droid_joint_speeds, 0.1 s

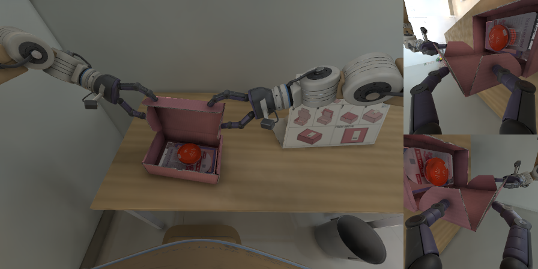R joints 109 47 -108 115 -18 16 89, 417 -51 230, 15 87 -48, 6 48 88, 76, tips 0 -46 146, 0 46 147. L joints 100 44 -92 75 -57 59 43, 451 165 229, -14 -87 -48, 9 47 -88, 77, tips 0 47 146, 0 -46 147. Torso joints 438. Base. Head 0 49. Camera 106 0 504, 65 0 -76, 0 -100 0

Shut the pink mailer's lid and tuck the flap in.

[-0.08, 0.12, -0.07, 0.53, 0.06, -0.70, -0.47, 0.40, 0.000, 0.000, 0.000, 0.000, 0.000, 0.000, -0.38, 0.54, 0.35, 0.85, 0.40, -0.54, -0.12, 0.40, 0.000, -0.009, -0.001, 0.000, 0.000, 0.000, 0.000, 0.000, 0.000, 0.00, 0.00, 0.00]
